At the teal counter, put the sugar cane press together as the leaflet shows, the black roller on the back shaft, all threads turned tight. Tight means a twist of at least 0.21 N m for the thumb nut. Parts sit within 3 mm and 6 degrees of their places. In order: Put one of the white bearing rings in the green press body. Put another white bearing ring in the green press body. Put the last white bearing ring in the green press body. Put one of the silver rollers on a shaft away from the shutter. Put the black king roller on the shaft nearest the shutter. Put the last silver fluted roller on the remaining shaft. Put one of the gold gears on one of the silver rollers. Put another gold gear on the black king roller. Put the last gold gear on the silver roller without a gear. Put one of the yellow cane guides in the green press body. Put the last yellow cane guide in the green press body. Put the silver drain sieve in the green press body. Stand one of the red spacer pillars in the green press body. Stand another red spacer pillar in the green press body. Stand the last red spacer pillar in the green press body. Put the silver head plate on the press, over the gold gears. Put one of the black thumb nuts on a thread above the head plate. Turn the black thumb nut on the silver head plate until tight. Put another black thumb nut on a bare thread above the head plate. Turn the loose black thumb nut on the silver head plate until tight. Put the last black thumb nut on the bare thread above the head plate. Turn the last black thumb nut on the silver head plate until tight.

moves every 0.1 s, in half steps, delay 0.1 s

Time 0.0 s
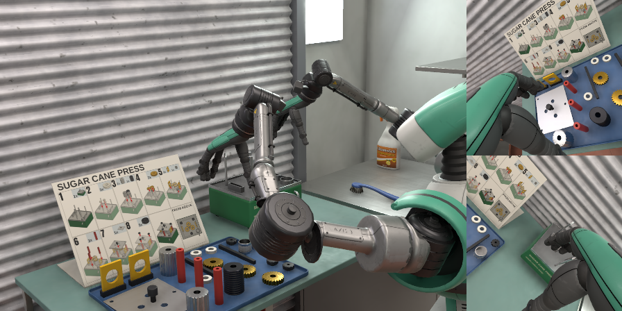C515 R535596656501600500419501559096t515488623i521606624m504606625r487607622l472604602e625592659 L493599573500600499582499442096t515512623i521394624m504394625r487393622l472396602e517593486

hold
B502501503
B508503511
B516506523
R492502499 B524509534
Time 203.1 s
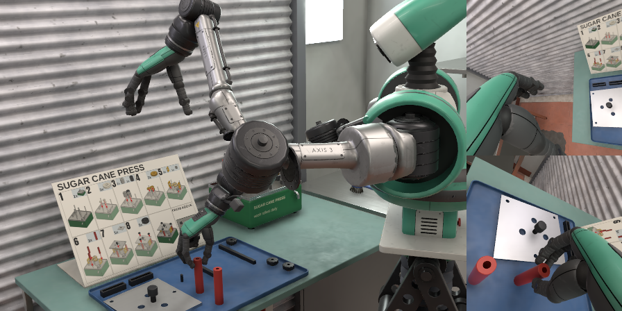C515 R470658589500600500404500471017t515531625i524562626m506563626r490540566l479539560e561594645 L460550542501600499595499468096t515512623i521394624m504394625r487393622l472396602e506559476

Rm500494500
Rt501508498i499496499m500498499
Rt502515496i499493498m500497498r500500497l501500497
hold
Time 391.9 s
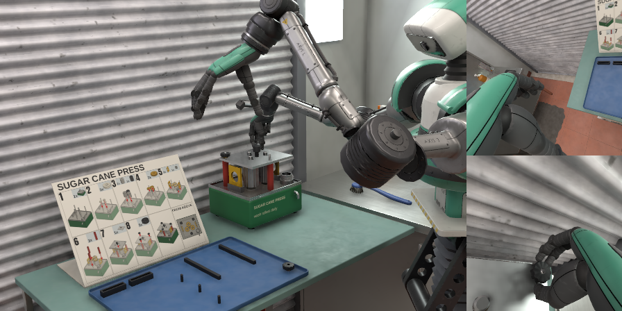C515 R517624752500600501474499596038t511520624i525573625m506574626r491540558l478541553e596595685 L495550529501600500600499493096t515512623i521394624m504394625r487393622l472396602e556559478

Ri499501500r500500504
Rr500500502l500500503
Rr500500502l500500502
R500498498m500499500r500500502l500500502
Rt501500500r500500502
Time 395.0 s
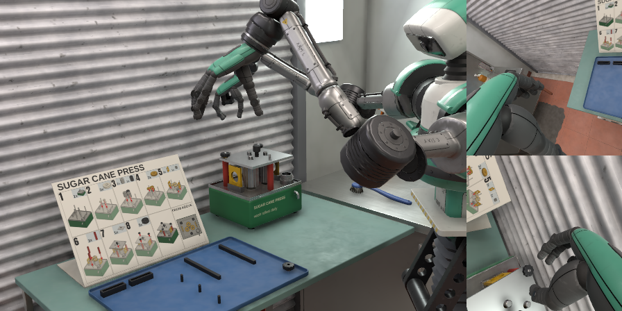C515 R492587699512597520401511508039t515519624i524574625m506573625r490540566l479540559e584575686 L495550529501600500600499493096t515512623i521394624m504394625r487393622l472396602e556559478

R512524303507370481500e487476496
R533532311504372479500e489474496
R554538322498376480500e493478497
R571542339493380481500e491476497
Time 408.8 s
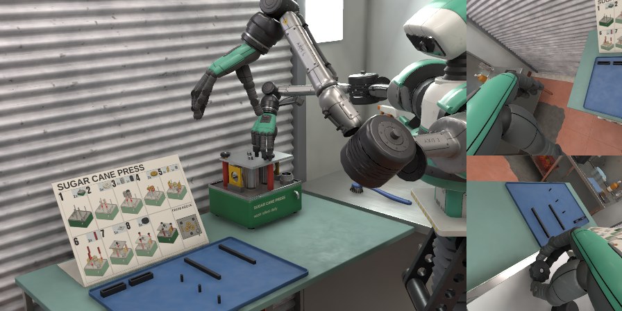C515 R524623713499600500482500402027t515525625i524567626m507566626r490540566l479539559e593568692 L494550529501600500600499493096t515512623i521394624m504394625r487393622l472396602e556559478

R504500501502556498500t500513497i499493498m499495498r500500497l500500498
R504500501502598498500t500511497i499494498l501500497
R504498501500620500500t502512497i499494498r500500497
R504498499500622502500t504514497i499493498m500495498r500500497l501501497
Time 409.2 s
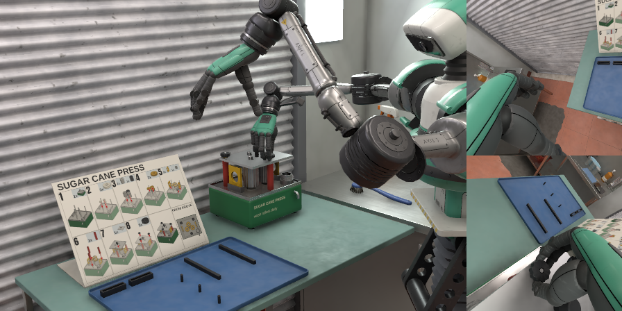C515 R525623713501600501443502418024t512527624i524566625m506564625r490540563l479539557e612566699 L495550529501600500600499493096t515512623i521394624m504394625r487393622l472396602e556559478

R502498498500612502500t505515496i499491498m500494498r500500497
R501498496500600502500t505516495m500493497l500500498
R501500496500594502500i498490497r500500497l500500498
R501500496500590502500l500500498
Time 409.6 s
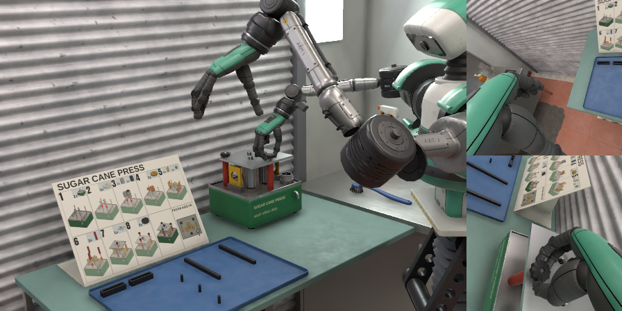C515 R525623714501600501402501479023t512527624i524566625m506564625r490540560l479539555e629562700 L495550529501600500600499493096t515512623i521394624m504394625r487393622l472396602e556559478

R499498496500586502500t505516496i498491498m500494498
R499498496500566502500t502508498i500496499m500497499
Rt500500501i501500500m500501500r500500501l500500501
R497498496500488502500t500499500i500501500
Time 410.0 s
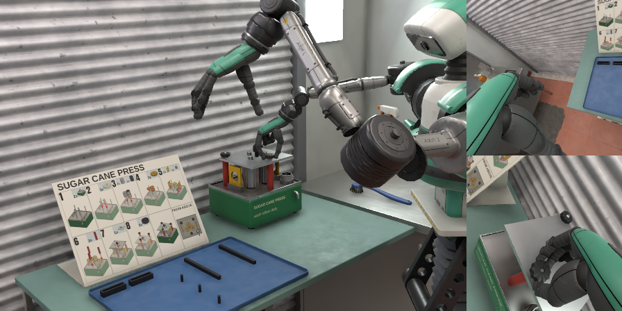C515 R526623714500600500405500530024t512527624i524567625m506564625r490540558l479540553e632561700 L495550529501600500600499493096t515512623i521394624m504394625r487393622l472396602e556559478

R497498496502448500500t501499500i500502500m500501500
R499500496502424500500t501498500i500502500m500502500
R500500498500414500500t501497500i500504500m500503500
R500498500498410500500i500503500m500503500
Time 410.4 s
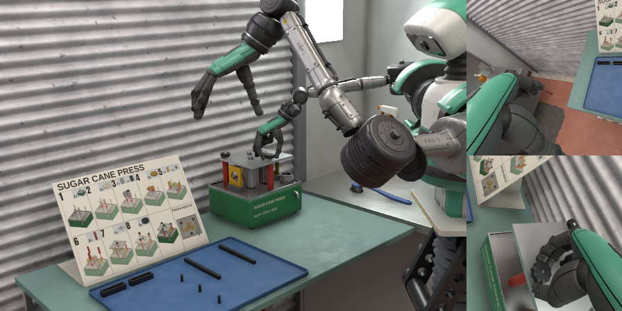C515 R525623713501600501400501494029t512524624i524569625m506567625r490540560l479540554e629562700 L495550529501600500600499493096t515512623i521394624m504394625r487393622l472396602e556559478

R498498500500404500500
R498498500500394500500t501500500m500502500r500500502l500500502e412520495
R498500500500384500500t502504500i499497500m501498500r500500507l500499506
R498498500500378500500t502506500i499494500m501496500e361514470
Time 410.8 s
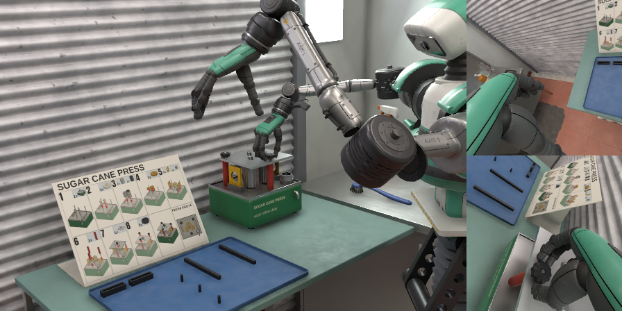C515 R525623713500600501427501432034t513522624i524571625m506570625r490540561l478540555e613566699 L495550529501600500600499493096t515512623i521394624m504394625r487393622l472396602e556558477

R500502498500384498500
R498496498500422498500t501501500i500494500m500496500
R502498498502472498500t500503499i500497499m500499499r500501500
R504498501502534498500t500511497i500496498m500497498r500501498l501501498
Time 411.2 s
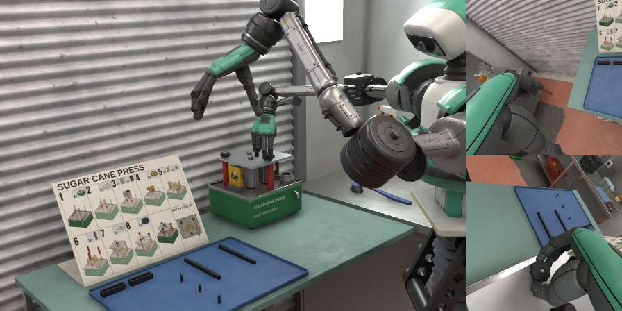C515 R525623713499600500484500401027t515524625i524567626m507565625r490540566l478539560e593568692 L494550529501600500600499493096t515512623i521394624m504394625r487393622l472396602e556559478

R507500503502584498500t501518495i499493498m499495498r500500497
R505498503500614500500t502519495i499493498l501500497
R504498499500622502500t504517496i498492498m500494498r500500497l501500497
R504498497500616502500i498490497m500494498r500500497
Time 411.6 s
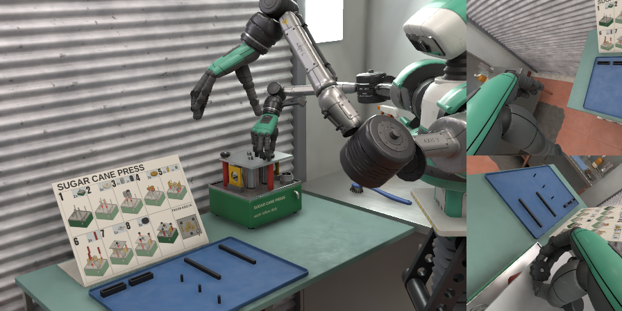C515 R525624714501600501433501426023t513528624i524567625m506565624r491540564l479539557e616566700 L495550529501600500600499493096t515512623i521394624m504394625r487393622l472396602e556559478

R501498496500604502500t505515496l500500498
R499498496500596502500r499500497l500500498
R499498496500592502500
R499498496500588502500r500500497l500501498
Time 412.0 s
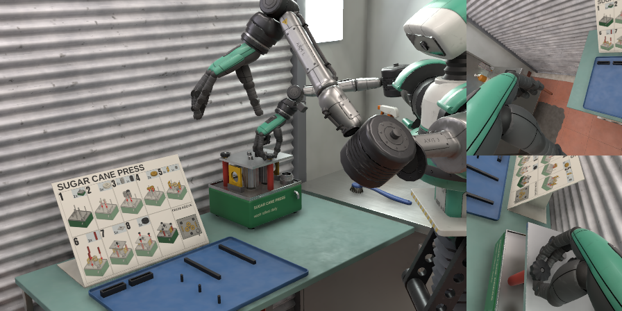C515 R525624714501600501401501488023t513527624i524567625m506564624r490540560l479539555e630562700 L495550529501600500600499493096t515512623i521394624m504394625r487393622l472396602e556559478

R499498496501576504500t503511498i499494499m500496499r500500499l500500499
R497498494501546504500t501502500i500498500m500499500r500500501l500500501
R497498494500518502500t500499500i500501500m500501500
Rt501499500i500502500m500501500
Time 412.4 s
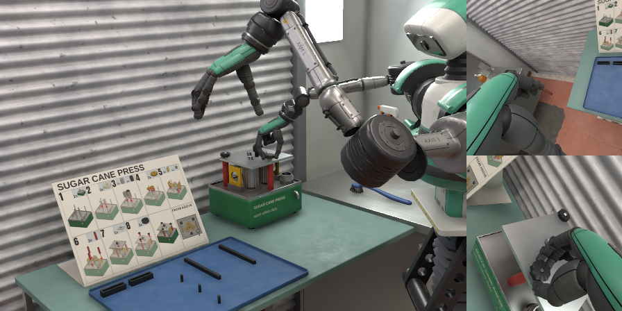C515 R525623714500600501405500530025t512526624i524567626m506565625r490540559l479540554e632561700 L495550529501600500600499493096t515512623i521394624m504394625r487393622l472396602e556559478

Rt501499500i500502500m500502500
Rt501498500i500503500m500503500
Rt501498500m500503500
hold
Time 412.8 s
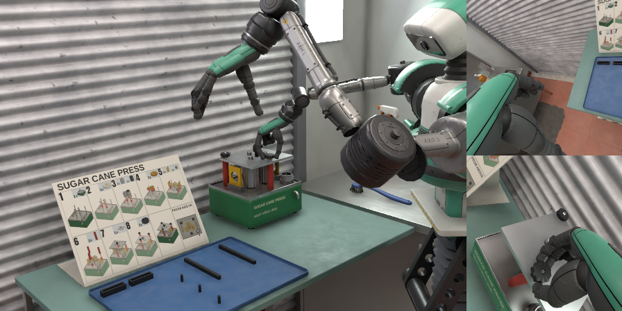C515 R525623713500600501405500531030t512523624i524570625m506567625r490540560l478540555e632561700 L495550529501600500600499493096t515512623i521394624m504394625r487393622l472396602e556559478

hold
R500500500500468500500
R502498500500434498500
R500498502500416500500t501500500m500501500r500500502l501500501
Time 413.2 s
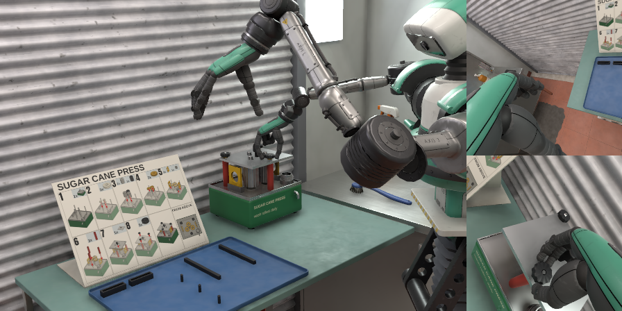C515 R525623713500600501402500517032t512522624i524571625m506569625r490540560l478540555e631561700 L495550529501600500600499493096t515512623i521394624m504394625r487393622l472396602e556559478

R500498500500410500500t502500500m500502500r500500503l500500502
R498498500500408500500r500501503
R498498500500402500500r500501503l500500502
R498500500500390500500t501500500r500500502l500500502e401518491 Le502500500
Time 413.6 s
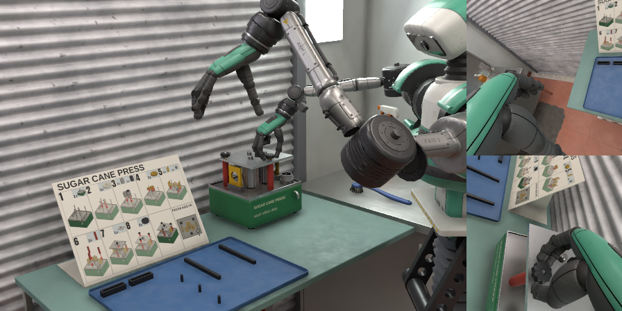C515 R525623713501600501410501457033t514522624i524571625m506571625r490540563l478540557e622564700 L495550529501600500600499493096t515512623i521394624m504394625r487393622l472396602e556559478

R500502500500380500500t501505500i500495500m501496501r500500503l501499503
R498498500500378500500r500500502
R500504500500396498500i500495500m500496500
R500500498500440498500t500499500i500499500m500494500
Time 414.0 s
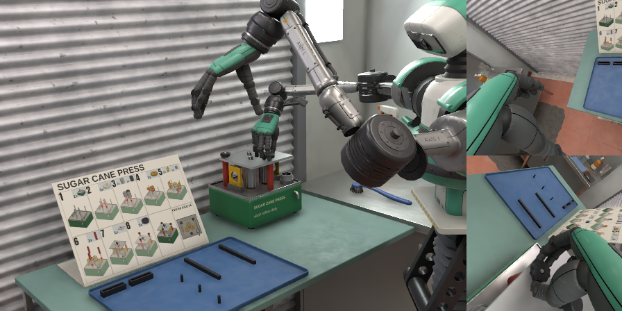C515 R525623713499600501469500405028t515525624i524568626m507567626r490540566l479539560e596568694 L495550529501600500600499493096t515512623i521394624m504394625r487393622l472396602e556559477

R502500500501496496500m500494500
R504500501501554496500m500495500e568490530
R507500503502594498500t500506499i499496499m500499499
R508502501500616500500t501513497i499493498m500498498r500500497l500501498
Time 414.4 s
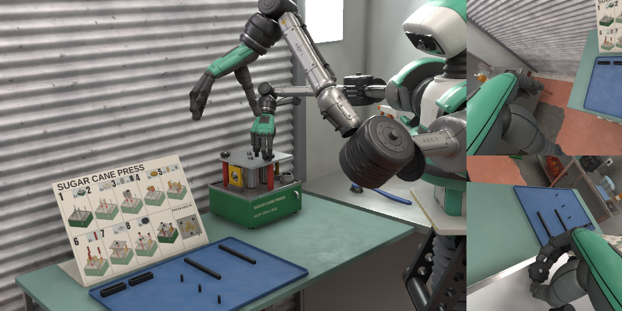C515 R524623713500600501462501407027t514523624i524567626m506563626r490540566l479539560e604567697 L494551529501600500600499493096t515512623i521394624m504394625r487393622l472396602e556559478

R506498501500622502500t503519496i499491498m500495497l500500497
R504498499500614502500t504518495m499492496r500500497l501500497
R502496498500602502500i499491498m499491496r500500497l501500497
R501498496500594502500t504516496i498490497m499490496r500500497
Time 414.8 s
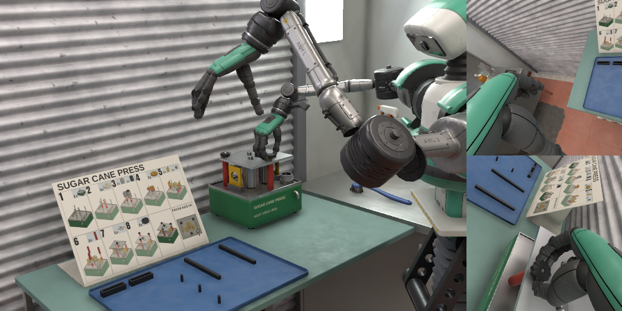C515 R525624713501600501408502462024t513527624i524567626m506565625r490540563l479539557e626563700 L495550529501600500600499493096t515512623i521394624m504394625r487393622l472396602e556559478

R501496496501590504500t504516496r500500497l500500498
R501496496501588504500m500491497r500500497l500500498
R499496496500568502500t502508498i499495499m500496498r500500499l500500499
R499496496500536502500t500501500i501500500m501500500r500500501l500500501
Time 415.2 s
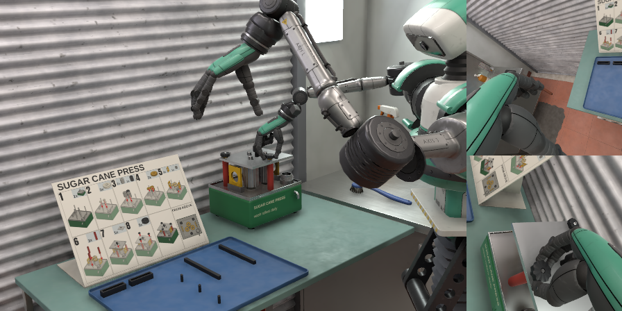C515 R525624713500600501402500522024t514526624i524566625m506564625r491540560l479539554e632561700 L495550529501600500600499493096t515512623i521394624m504394625r487393622l472396602e556559478

R499496496500494500500t500499500i501501500m500501500
R499498496500452500500t501499500i500502500m500501500
R499498496500426500500t501498500i500502500m500502500r500500501
R500498500500414500500t500497500i500503500m500502500
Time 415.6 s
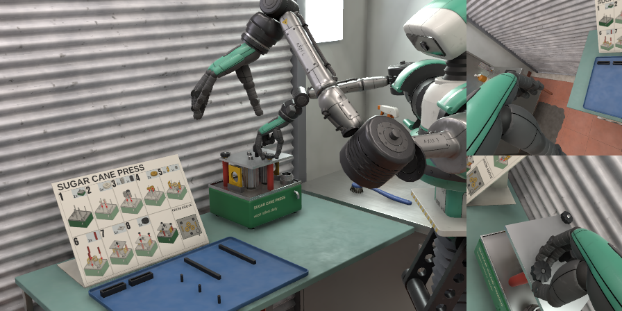C515 R525623713501600501401501510028t514524624i524568626m506567626r491540561l479539555e631562700 L495550529501600500600499493096t515512623i521394624m504394625r487393622l472396602e556559478

R498498500500410500500t500497500i500503500m500503499
R498498500500406502500t500498500
R498500500500396500500t501500500m500502500r500500501l500500502
R500502502500384500500t501503500i499496500m501498500r499500504l500500504e386518488
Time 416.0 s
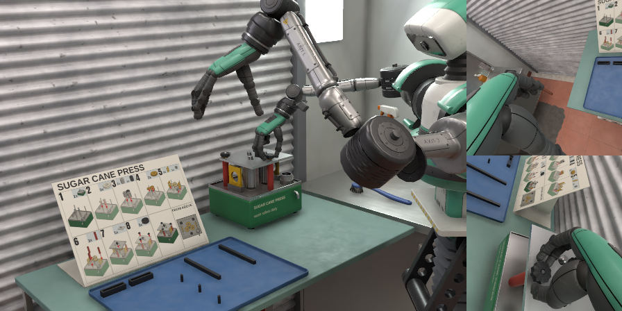C515 R525623713500600501414501449034t514522624i524571626m506570625r491540562l479539555e620565700 L495550529501600500600499493096t515512623i521394624m504394625r487393622l472396602e556559478

R498502500500378500500t501506500i499494499m501496500
R496498501500382500500i500494500m500495500
R500500498500418498500t501505500i500499500m500496500r500500501
Rt500499500m500496500
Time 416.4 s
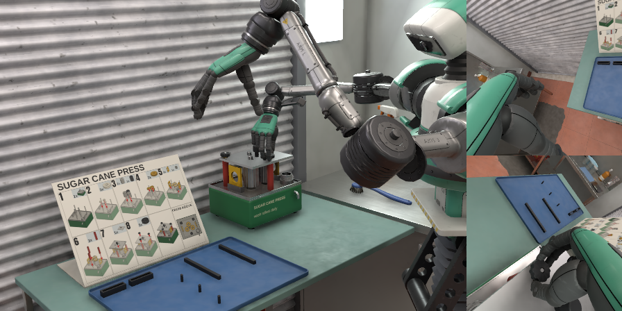C515 R525623713499600500477500403027t515525625i524568626m506566625r490540565l478539559e594568693 L495550529501600500600499493096t515512623i521394624m504394625r487393622l472396602e556559478

R504500501502526498500m500495500
R506500501502576498500t500506499i499495499m500499500
R506500501502608498500t501514497i499493498m500497498r500501498l500500498
R506498501500620500500t503519495i499490497m499494496r500500497l501500497
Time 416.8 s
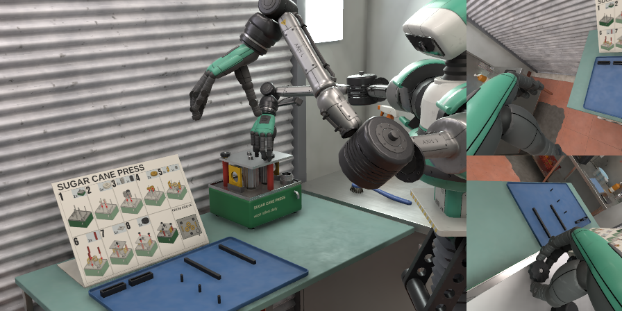C515 R524624713500600501462501408026t514524625i524567626m506564626r490540566l478539559e601568696 L494550529501600500600499493096t515512623i521394624m504394625r487393622l472396602e556559478

R504498497500618502500t504518495m499492496
R503498495500608502500r500500497l501501497
R503498495500598502500t505516496i498490498r500500497
R501496496501592504500l500500498
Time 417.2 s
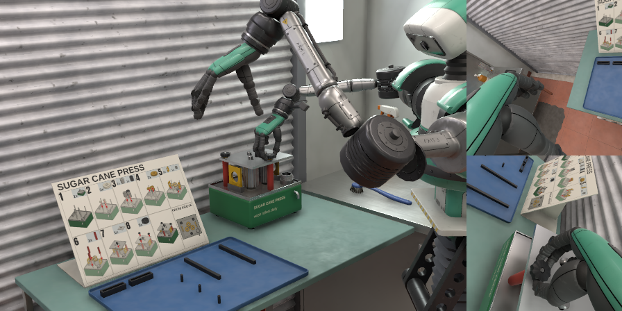C515 R525624714501600501405502470023t512527624i524566625m506564624r490540562l479540556e627563700 L495550529501600500600499493096t515512623i521394624m504394625r487393622l472396602e556559478

R501496494501588504500t506517496r500500497l500500498
R501496494500582502500t504513497i499492498m500494498
R499496494500554502500t501504499i500497499m500498499r500501500l500501500
R497496494500516502500t500499500i500501500m500501500r500500502l500500501
